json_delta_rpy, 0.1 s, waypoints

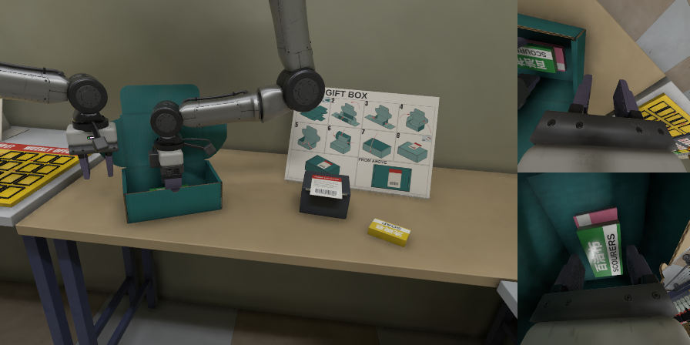R 25 -21 54, 0 0 -100, -97 -25 0, 68. L -33 129 122, 0 0 -100, -25 97 0, 37. Base. Camera -771 -123 457, 90 -14 -42, -13 -99 5

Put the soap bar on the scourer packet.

{"right": {"position": {"x": -1.2, "y": -1.3, "z": 24.2}, "rotation": {"roll": -0.1, "pitch": 0.0, "yaw": 0.1}}, "left": {"position": {"x": -0.2, "y": -0.1, "z": 0.1}, "rotation": {"roll": 0.3, "pitch": 0.1, "yaw": 0.0}}, "base": {"forward": -0.2, "left": -0.2, "turn_left": 0.0}}
